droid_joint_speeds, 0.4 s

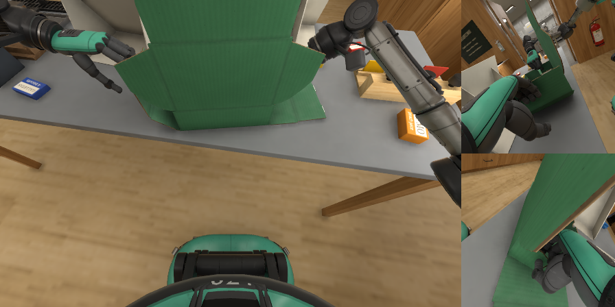R joints 63 39 -41 91 92 -82 -45, 539 -115 40, -9 10 -99, 13 99 9, 0, tips 17 42 106, 19 56 108, 7 45 63, -10 43 55, -22 42 50. L joints 74 59 -53 73 136 -87 -74, 538 254 99, -13 -45 -88, -9 89 -44, 52, tips 15 -13 124, 21 -80 125, 4 -80 125, -12 -81 122, -27 -83 109. Torso joints 139. Base. Head 0 47. Camera 188 1 393, 46 0 -89, 0 -100 0

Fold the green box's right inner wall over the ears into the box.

[0.00, 0.00, 0.00, 0.00, 0.00, 0.00, 0.00, 1.00, 0.000, 0.000, 0.000, 0.000, 0.000, 0.000, 0.000, 0.000, 0.000, 0.000, 0.000, 0.000, 0.000, 0.000, 0.000, -0.35, -0.24, 0.17, -0.07, 0.43, 0.18, -0.32, 0.45, 0.000, 0.000, 0.000, 0.000, 0.000, 0.000, 0.000, 0.000, 0.000, 0.000, 0.000, 0.000, 0.000, 0.000, 0.000, 0.000, 0.000, 0.000, 0.000, 0.00, 0.00]
